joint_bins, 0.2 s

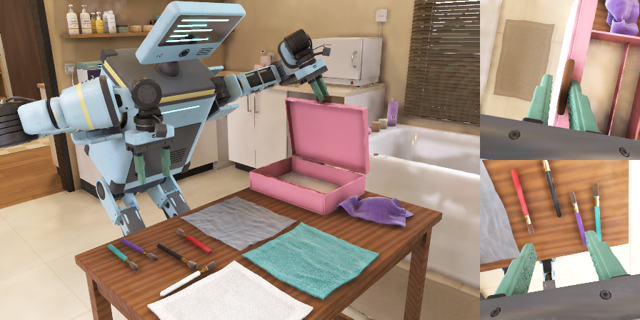R joints 135 60 -86 121 -77 99 -117, 432 -273 940, 0 0 -100, -2 -100 0, 59. L joints 154 76 -89 121 86 -103 37, 464 415 1049, 42 20 -88, -2 -97 -24, 19. Torso joints 316. Base. Camera 1265 -785 1287, -68 66 -31, 70 71 -3

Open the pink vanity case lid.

128 128 128 128 128 128 128 138 124 135 134 121 131 131 119 44 127 128 128 128
